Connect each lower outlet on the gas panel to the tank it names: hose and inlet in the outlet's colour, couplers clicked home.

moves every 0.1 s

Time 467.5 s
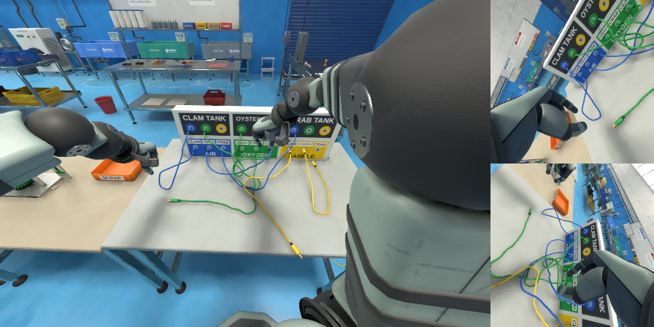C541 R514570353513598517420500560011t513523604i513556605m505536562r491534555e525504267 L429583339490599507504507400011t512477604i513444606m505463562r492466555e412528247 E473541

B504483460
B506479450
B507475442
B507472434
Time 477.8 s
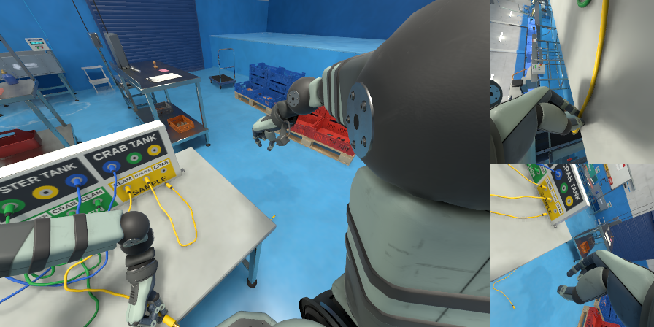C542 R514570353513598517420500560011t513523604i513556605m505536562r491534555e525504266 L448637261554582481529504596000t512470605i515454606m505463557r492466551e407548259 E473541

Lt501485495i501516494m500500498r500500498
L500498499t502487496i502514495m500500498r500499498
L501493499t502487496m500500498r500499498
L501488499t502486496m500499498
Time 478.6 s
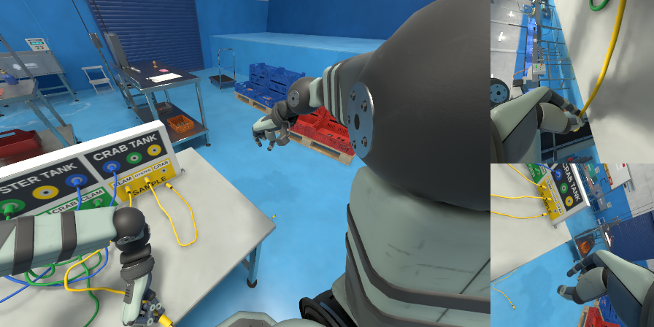C542 R514570352513598517420500560011t513523604i513556605m505536562r491534555e525504266 L448632261554582481528503596000t513470605i516454606m505462553r492464547e407544257 E473541

hold
hold
E502500
E518500
E546500
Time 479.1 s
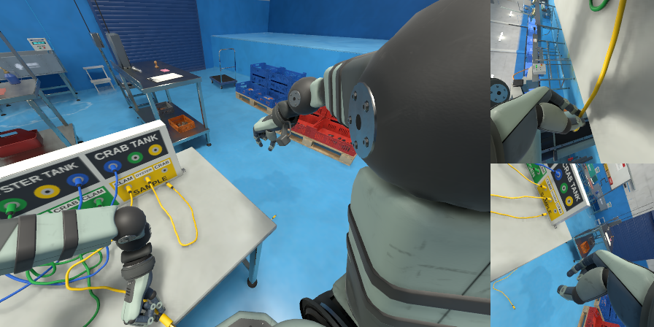C542 R516570352513598517421500562011t513523604i513556605m505536562r491534555e526504266 L448632262553582480530503595000t513470605i516454606m505462553r492464547e407544259 E474541

E581500
E612500
E634500
E644500
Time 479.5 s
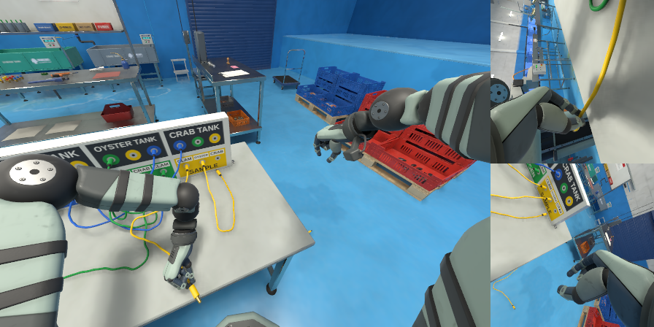C542 R564570336518598510452500588011t513523604i513556605m505536562r491534555e539504253 L466632280541582461565503576000t513470605i516454606m505462553r492464547e427544293 E498541

E641500
E624500
E595500
E559500
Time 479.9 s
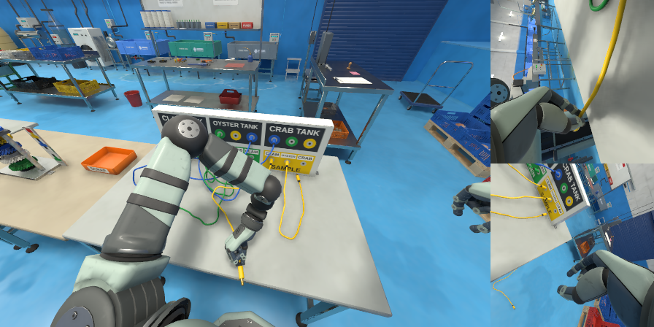C542 R611570287521598499505500600011t513523604i513556605m505536562r491534555e546504229 L499632291515582445595503530000t513470605i516454606m505462553r492464547e472544322 E529541

hold
hold
hold
hold
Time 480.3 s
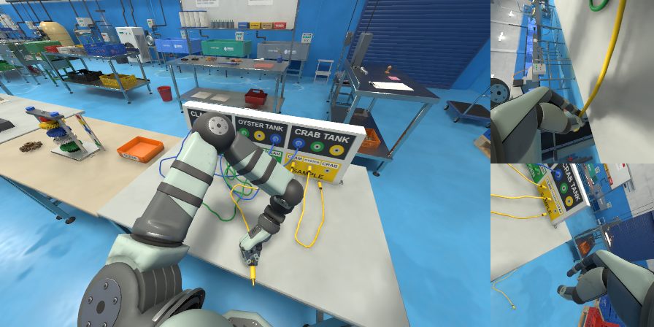C542 R617570275521598497515500599011t513523604i513556605m505536562r491534555e546504225 L505632290509582444598503520000t513470605i516454606m505462553r492464547e482544324 E535541

hold
L499499499
hold
Le504494495
Le508485489
Le510481485
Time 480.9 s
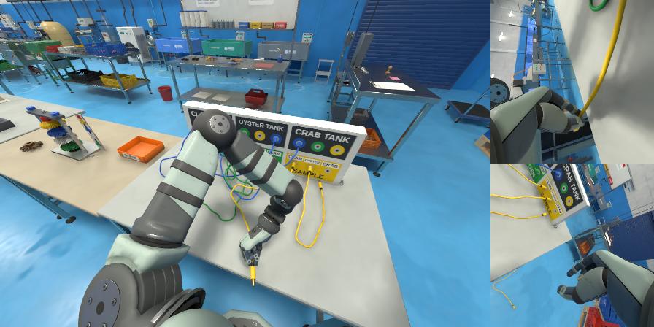C542 R617570275521598497515500599011t513523604i513556605m505536562r491534555e546504224 L505632290509582444598503520000t513470605i517454606m505462553r492464547e483541322 E535541

Le510482484
Le510484484
Le510486484
L499499500e509488486
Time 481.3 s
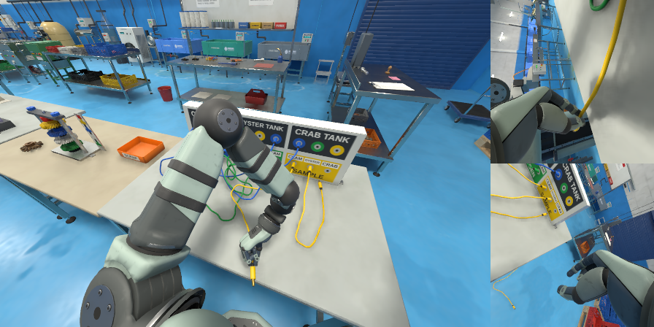C542 R617570275521598497515500599011t513523604i513556605m505536562r491534555e546504225 L505631290509582444598503520000t513470605i517454606m505462553r492464547e487533316 E535541

L499496500
L498492501500501500500
L494488504501503500500
L488483509503506500500
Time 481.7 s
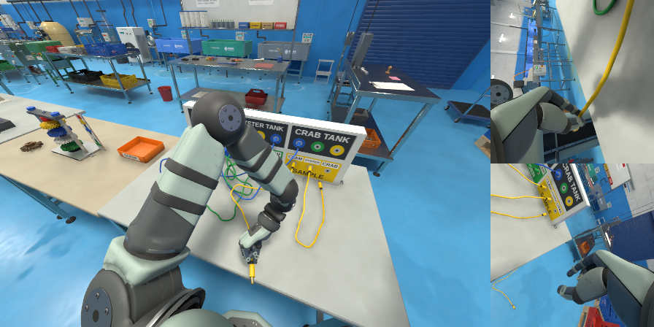C542 R617570275521598497515500599011t513523604i513556605m505536562r491534555e546504225 L504629291508583444598503518000t513470605i517454606m505462553r492464547e487529312 E535541

L482478516504510500500
L477474522505514500500
L472473528506518500500
L469474533507520500500
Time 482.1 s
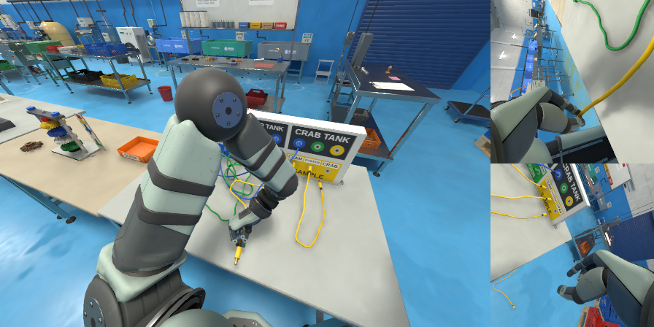C542 R617570275521598497515500599011t513523604i513556605m505536562r491534555e546504225 L494619301497586450600502499000t512470605i517454606m505462553r492464547e489518298 E535541

L468475537507523500500t501485495i499515494r500499499
L469476538506525499500t502483494i500517493e515490456
L470476539505526499500t503485495i502515494e511493462
L472477539504527498500e505495473
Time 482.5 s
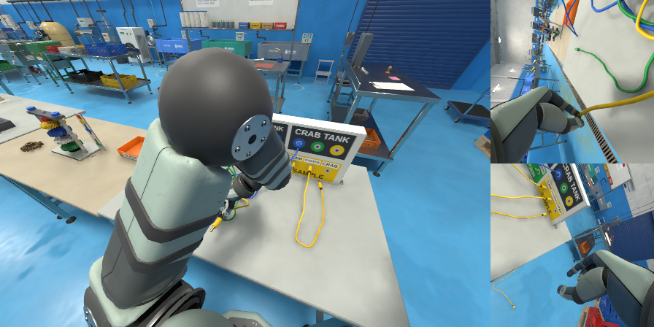C542 R617570276521598497515500599011t513523604i513556605m505536562r491534555e546504225 L481608318483591461593503464000t511469605i514454606m505462553r492463547e494512280 E535541

L473479539503527499500t503483494i503518493
L474481537502528500500t504481493i504520492
L476483535501528501500t504479491i504523490
L479485533501528501500t504476490i504525488
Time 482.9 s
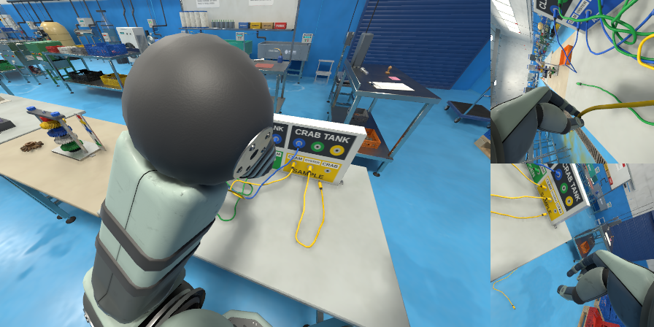C542 R617570276521598497515500599011t513523604i513556605m505536562r491534555e546504225 L469600334470592474572504430000t511469605i513454606m505462553r492463546e492510274 E535541

L481487531500529502500t504474489i505526487
L482488529499530503500t505474489i505527487
L483488529499530503500
L483488529499530503500
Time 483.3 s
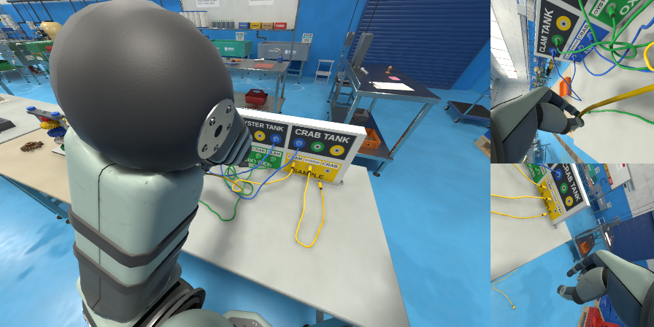C542 R617570276521598497515500599011t513523604i513556605m505536562r491534555e546504225 L461595348459590488536504407000t511469605i514454606m505462553r492463546e485507274 E535541

L484489529499530504500
L485490528500530504500
L488491527501529505500e477496507
L490492526503529507500e492500506
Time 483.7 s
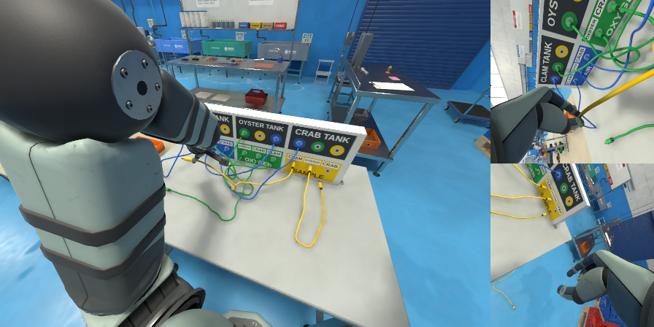C542 R617570276521598497515500599011t513523604i513556605m505536562r491534555e547504225 L455590361452587507493504400000t511469605i514454606m505462553r492463546e473504277 E535541

L494492525504529508500e502502507
L496493523505528508500e503503510
L496494523505528509500e501504515
L496495523506528509500e497505520
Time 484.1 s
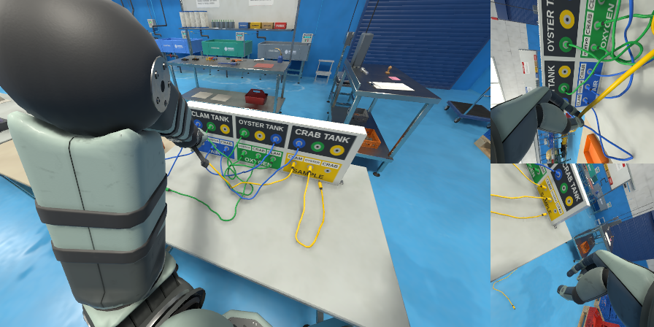C542 R617570276521598497515500599011t513523604i513556605m505536562r491534555e547504225 L452587373450580533453507412000t511469605i514454606m505462553r492463546e473505281 E535541

L497495523506528509500e494507525
L499495523506528508500e493509529
L502496523507528507500e491513533
L505498523508529507500e481514533
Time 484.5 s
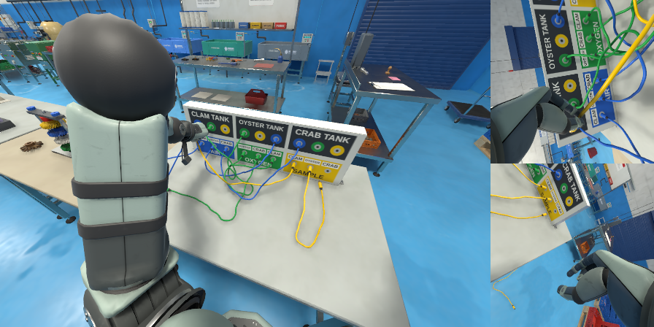C542 R617570276521598497515500599011t513523604i513556605m505536562r491534555e547504225 L452586384459570559421505439000t511469605i514454606m505462553r492463546e471509293 E535541

L509500522509528506500e470513531
L511502521510528504500e463515530
L513505518509528502500
L513507515508528501500
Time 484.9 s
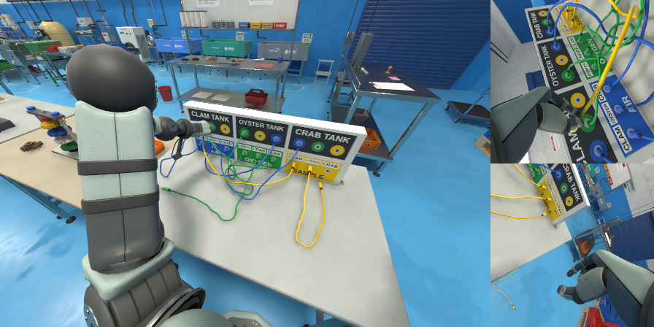C542 R617570275521598497515500599011t513523604i513556605m505536562r491534555e547504225 L457587394484559579403505476000t511469605i514454606m505462553r492463546e456515305 E535541

L514509510506527500500
L514511507505527499500t504478491i504523490e464530525
L514512505504526498500t503484495i502516494e462534522
L512514504504523498500t503485495i502515494e463537520
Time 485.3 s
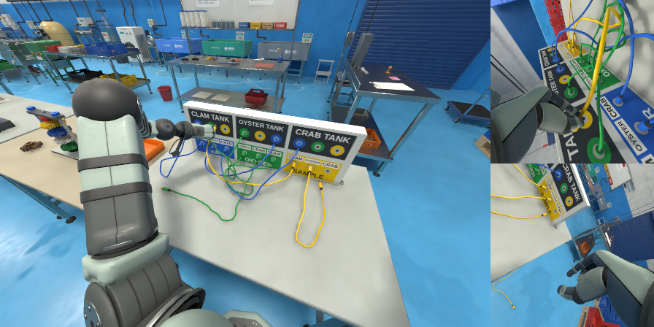C542 R617570275521598497515500599011t513523604i513556605m505536562r491534555e547504225 L463591398516553583401506516000t511470605i515454606m505462553r492463546e441527315 E535541

L511515505503519498500i501516494e469536515
L509515505502514499500t502486495i500515494e477533513
L506513504501508499500
L504511503
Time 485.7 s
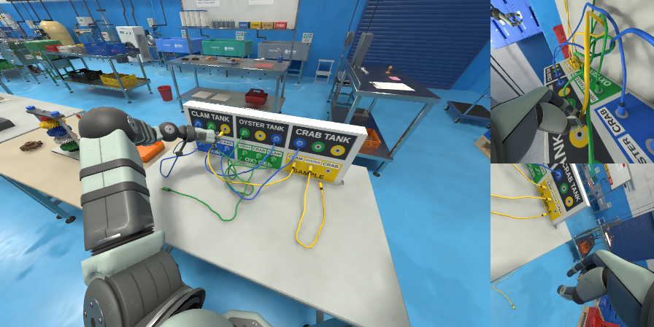C542 R617570275521598497515500599011t513523604i513556605m505536562r491534555e547504224 L467598401535550579407507536000t511470605i515455606m505462553r492463546e431540320 E535541

L502508501500501500500
L501504500
hold
L501500499
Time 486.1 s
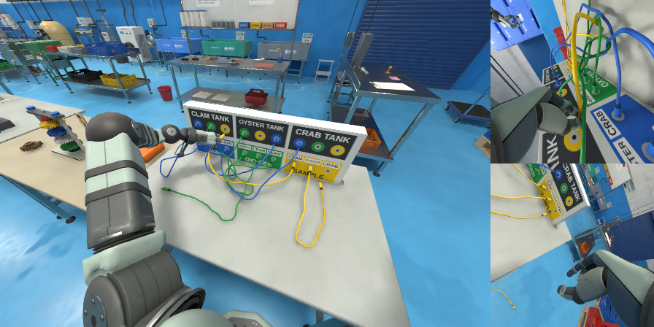C542 R617570275521598497515500599011t513523604i513556605m505536562r491534555e547504224 L468600402536550579407507537000t511471605i515455606m505462553r492463546e431543321 E535541

hold
hold
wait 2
L501498498
hold
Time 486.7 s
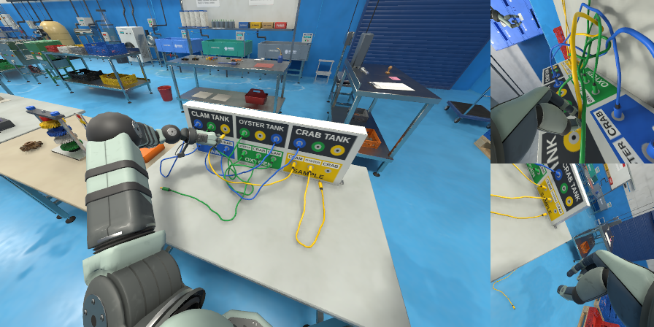C542 R617570275521598497515500599011t513523604i513556605m505536562r491534555e547504224 L468601402536550579407508537000t510470605i515455606m505462553r492463546e431543322 E535541

hold
L500497499
L499495500
L499492502
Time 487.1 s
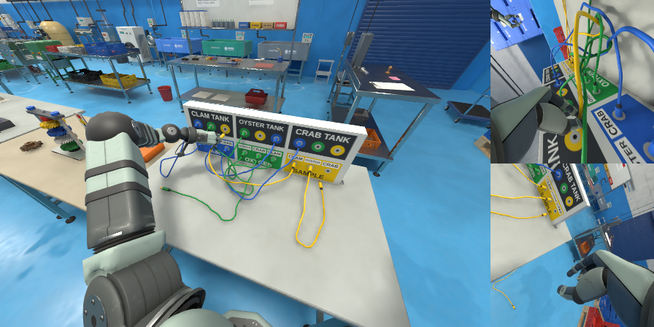C542 R617570275521598497515500599011t513523604i513556605m505536562r491534555e547504224 L468600402535550579407507537000t510470605i515455606m505462553r492463546e431543321 E535541

L498491504
L499492503
L499495502
hold
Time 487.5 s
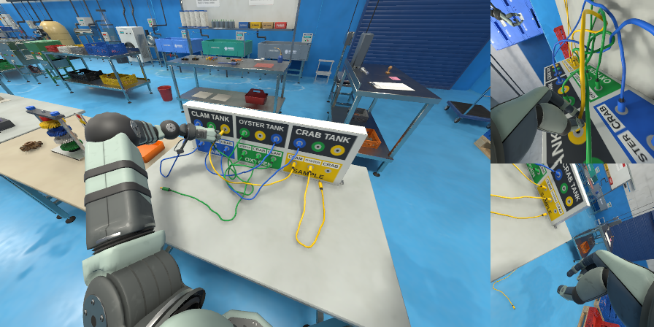C542 R617570275521598497515500599011t513523604i513556605m505536562r491534555e547504224 L467597404536550579407508537000t510470605i515455606m505462553r492463546e431543321 E535541

hold
hold
L501500499
L502501500
L502501502
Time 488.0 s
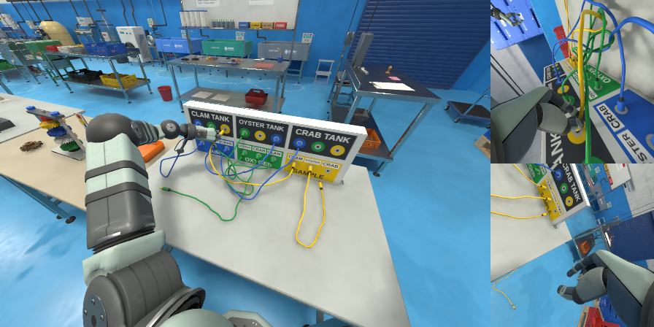C542 R617570275521598497515500599011t513523604i513556605m505536562r491534555e547504224 L467597404535550579407508537000t510470605i515455606m505462553r492463546e431544322 E535541

L502500503
L502499503499500501500
L503497502496500501500
L505493501493499502500
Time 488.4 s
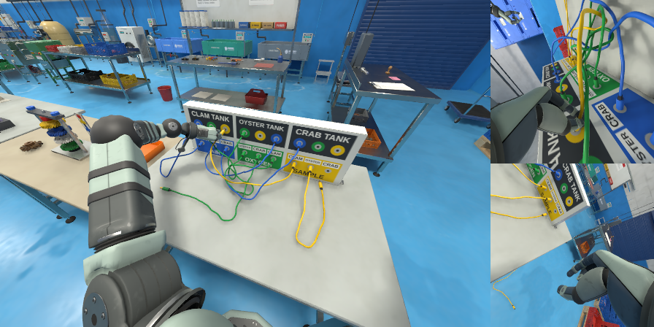C542 R617570275521598497515500599011t513523604i513556605m505536562r491534555e547504224 L468598406535553577407508537000t510470605i515455606m505462553r492463546e431545323 E535541

L506491500490498504500t504482495i502516494
L508489499489498505500t503480493i502518492
L508489500489498504500t503477492i503520491
L507490501491498504500t503475490i504521490
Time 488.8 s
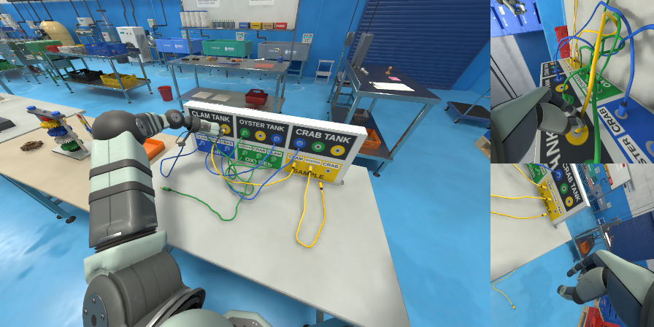C542 R617570276521598497515500599011t513523604i513556605m505536562r491534555e547504225 L470595406530566569406508533000t512471606i515456606m505462553r492463546e434542323 E535541

L505493501493499503500t503473489i504524488
Lt503472488i504525487
hold
hold
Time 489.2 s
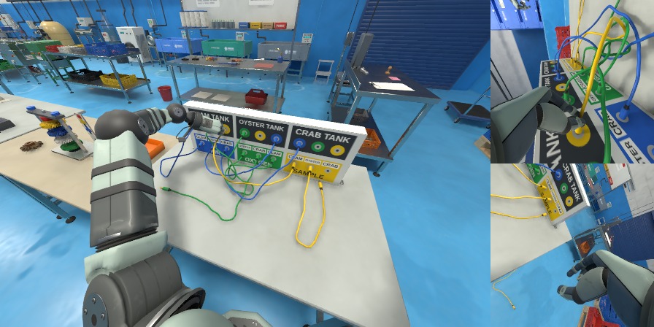C542 R617570276521598497515500599011t513523604i513556605m505536562r491534555e547504225 L471594406527571565405508531000t512470605i514455606m505462553r492463546e435542323 E535541

L501498499
Lt504469485i505529484
L502498500500500500500t504466483i506532481
L503498502
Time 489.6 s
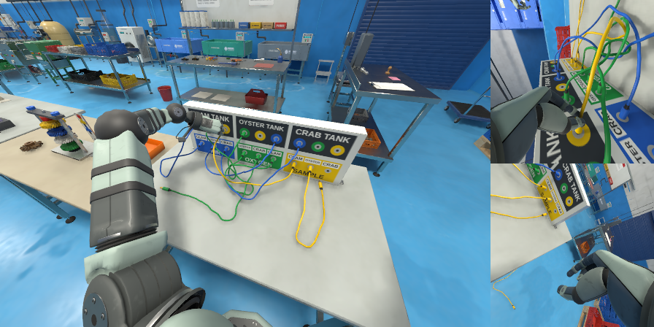C542 R617570276521598497515500599011t513523604i513556605m505536562r491534555e547504225 L471594406527572564405508531000t512470605i514456606m505462553r492463546e435542323 E535541

L503498503t505466482
L504498503
L505498505
L505498507
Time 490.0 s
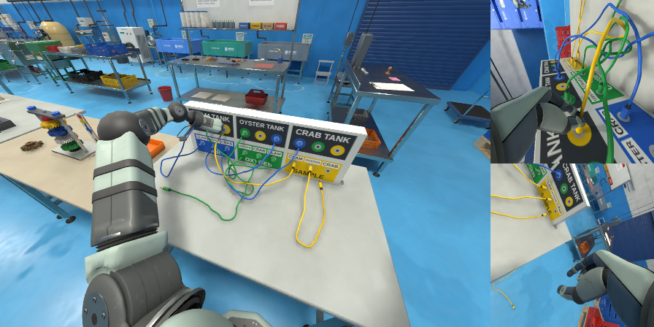C541 R617570276521598497515500599011t513523604i513556605m505536562r491534555e547504225 L472593407527572564405508531000t513469605i514455606m505462553r492463546e436544324 E535541

L505499509
L506501511
L506504511t500473488i505524487r500500501
L507506513t499478491i503518491m500500501r500501501
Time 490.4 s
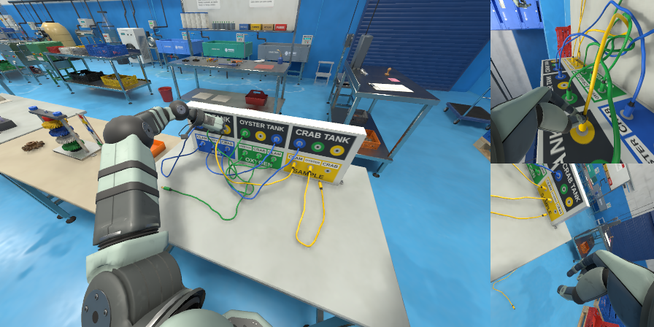C541 R617570276521598497515499599011t513523604i513556605m505536562r491534555e548505227 L473592410527572564405508532000t517468605i515460605m505462553r492463547e436547327 E535541

Lt497484494i502512494m500501502r500501502
Lt496489497i501506498m500501503r500501502
Lt494491497m500501503r500501503
Lt493491497i501506498m500500503r500501503
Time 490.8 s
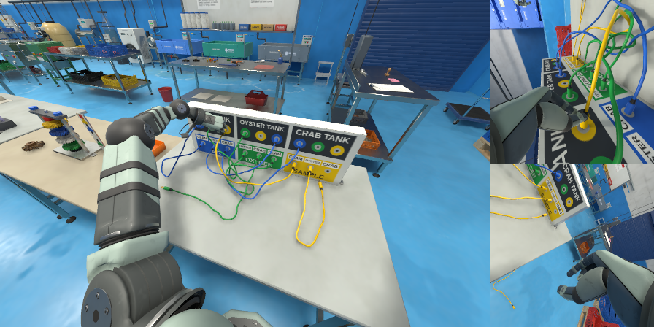C541 R617570276521598497515500599011t513523604i513556605m505536562r491534555e548505227 L473591411527571565405508531000t521467605i515460605m505463556r492465549e436548328 E535541

Lt494492498m500500503
L505506505t493496498i500501499m500500503r500501502
L503504502t492503500i499491501m500500504r500501503
L502501499t491509500i498483502m500500504r500501504
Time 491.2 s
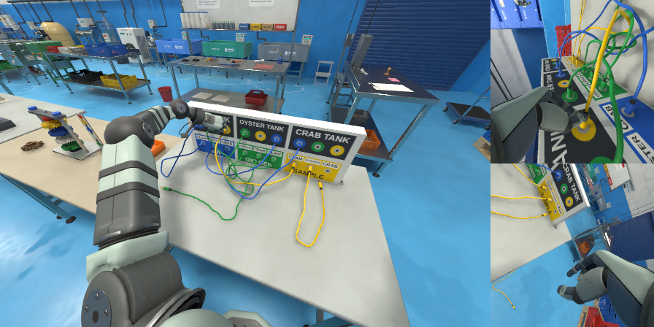C541 R617570276521598497515500599011t513523604i513556605m505536562r491534555e548505226 L472591410527572564405508531000t521468604i515460604m505463559r492466552e436547326 E535541

L500499497t492500500i499491501r500500503
L500498498t490499500i499496499
Lt490502500i499497498
L501498499t489507500i499493499
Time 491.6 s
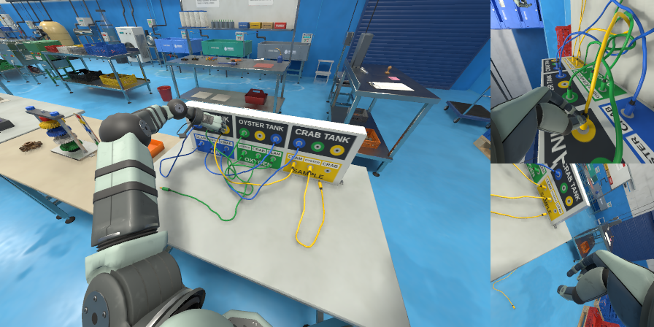C542 R617570276521598497515500599011t513523604i513556605m505536562r491534555e547504225 L472591408527572564405508531000t514469604i513453605m505463562r492466555e435544324 E535541

Lt494511500i499490500
Lt501508500
Lt504504500
hold
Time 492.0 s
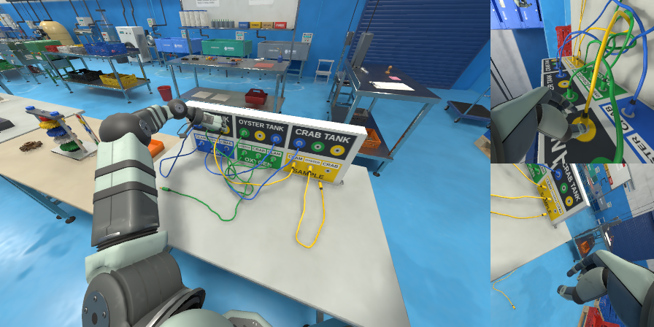C542 R617570275521598497515500599011t513523604i513556605m505536562r491534555e547504224 L472591408527571565405508531013t511479604i513444605m505463562r492466555e435544324 E535541

hold
hold
hold
L500500497
L499502496
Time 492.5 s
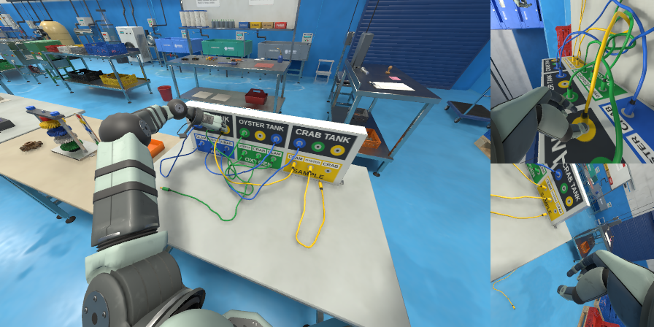C542 R617570275521598497515500599011t513523604i513556605m505536562r491534555e547504224 L472591408527571565405508531013t512479604i513443605m505463562r492466555e435544324 E535541

L499504495500499500500
L498505494
L499504495
L499503496
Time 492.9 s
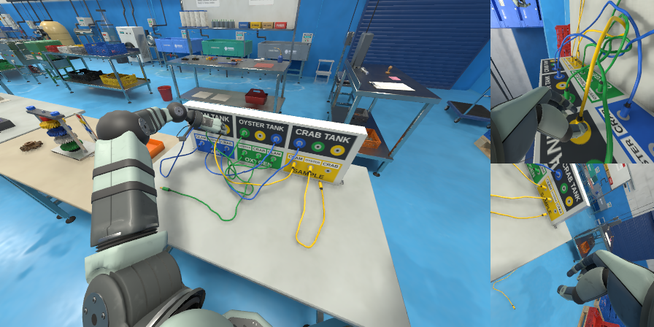C542 R617570275521598497515500599011t513523604i513556605m505536562r491534555e547504224 L471593407527571565405508530013t512479604i513443605m505463562r492466555e435543323 E535541

L500501497
hold
hold
Lt500498500i500502500
Lt500495500i500505500
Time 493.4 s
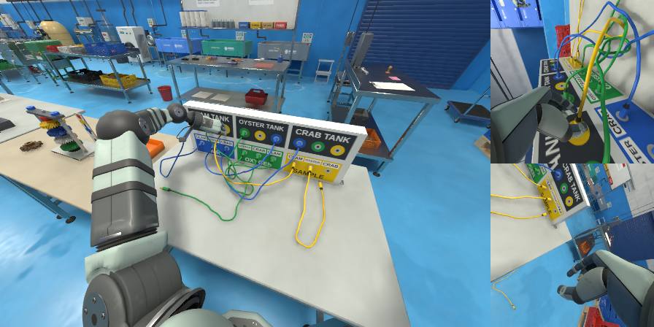C542 R617570275521598497515500599011t513523604i513556605m505536562r491534555e547504224 L471594406527572565405508530012t512478604i513444605m505463562r492466555e435543323 E535541

hold
Lt500496500i500505500
Lt500496500i501505500
Lt500496500i501505500
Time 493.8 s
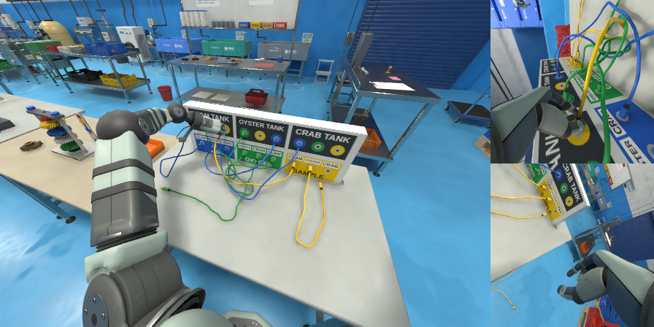C542 R617570275521598497515500599011t513523604i513556605m505536562r491534555e547504224 L471594406527572565405508530004t513473604i513450606m505463562r492466555e435543323 E535541

Lt500496500i501505500
Lt500496500i500505500
Lt500499500i500502500
Lt501490497i502511496m500500499r500500499
Lt502482493i504519492m500500497r500500497
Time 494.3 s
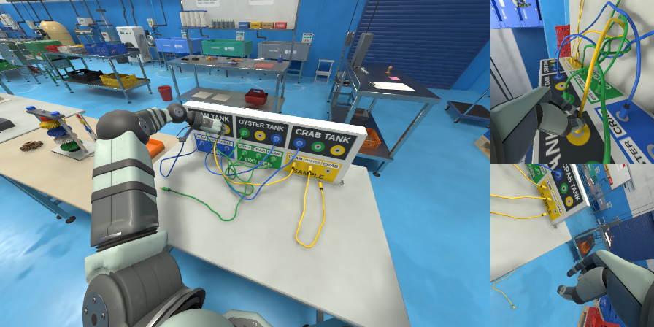C542 R617570275521598497515500599011t513523604i513556605m505536562r491534555e547504224 L471594406527572565405508530000t513470605i514454606m505463562r492466555e435542323 E535541

Lt502477491i504523489
Lm500500497
Lm500500497r500500498
Lr500500498
Lm500500497r500500498
hold
Lt503475488i505526486m500500498r500500498
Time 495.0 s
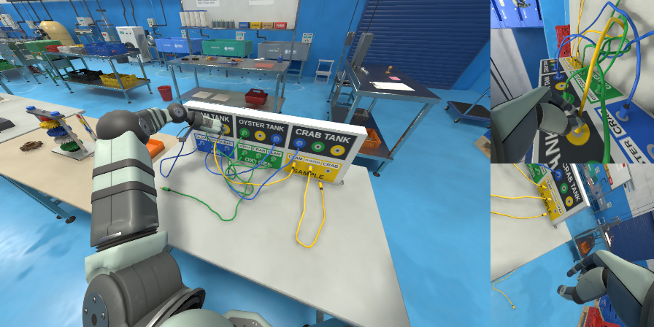C542 R617570275521598497515500599011t513523604i513556605m505536562r491534555e547504224 L471594406527572565405508530000t513469604i514454606m505463555r492466550e435543323 E535541

L501499499t505465480i508535477m500500498
L501499500501500500500t505464478i508536475r500499498
L501498501502500499500m500499498
L502498502503500499500r500499499
L503498504r500499499
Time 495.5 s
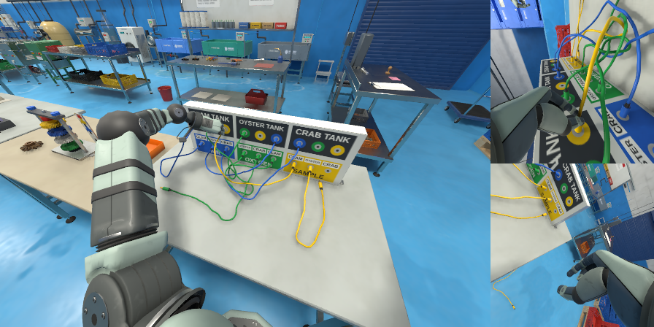C542 R617570276521598497515500599011t513523604i513556605m505536562r491534555e547504225 L471594407527570566405508531000t513468604i514454606m505462553r492465548e435543324 E535541

L504499506502500500500
L505500509
L506500512
L506500513
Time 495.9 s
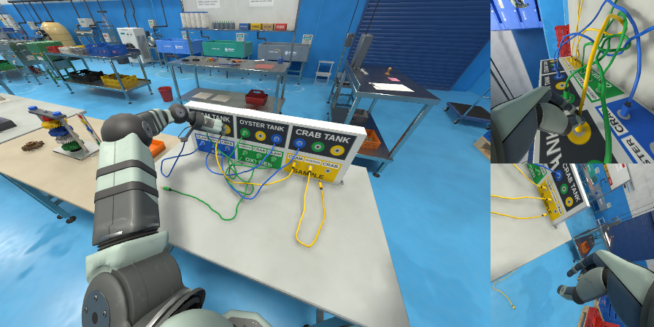C541 R617570276521598497515500599011t513523604i513556605m505536562r491534555e548505226 L472594409527570566405507531000t515468604i514454606m505462553r492464547e436545326 E535541

L506501514
hold
hold
hold
L505502512502499499500
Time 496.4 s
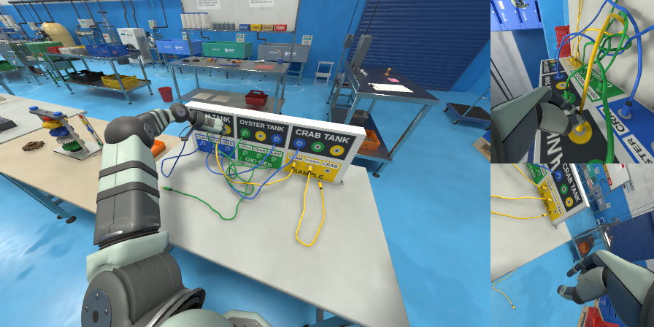C541 R617570276521598497515499599011t513523604i513556605m505536562r491534555e548505227 L472594410528570566405507532000t517468604i514454606m505462553r492464547e436547328 E535541

L504501510503499499500
L503501509503498499500
L502501508503498499500
L502500508503499499500
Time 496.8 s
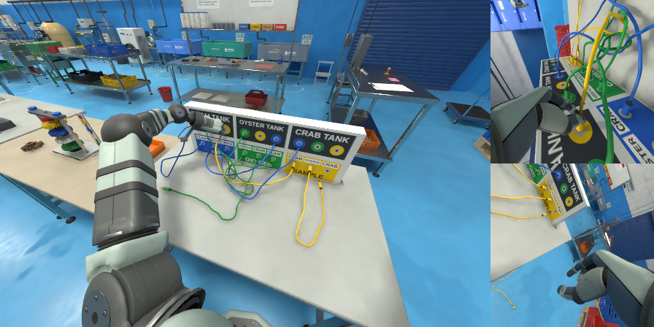C541 R617570276521598497515500599011t513523604i513556605m505536562r491534555e548505226 L471593409528569567405508531000t517468604i514454606m505462553r492464547e435545326 E535541

L503500510503499499500
L504501513
L505501515
L506503514
